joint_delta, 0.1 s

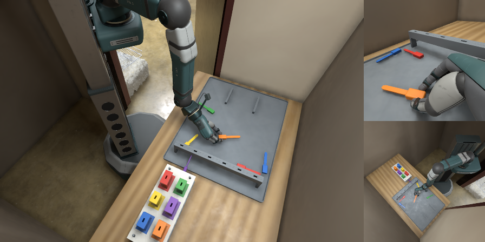R joints 64 77 103 -57 61, 338 -497 18, 69 -23 -68, -32 -95 0, 8, tips 16 29 125, 15 62 126, 6 43 74. Torso joints 780. Base. Camera 6 -902 828, 21 55 -81, 94 -35 0

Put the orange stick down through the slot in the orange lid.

R510480523500494497t499502499i500498499m500500498 B500500500
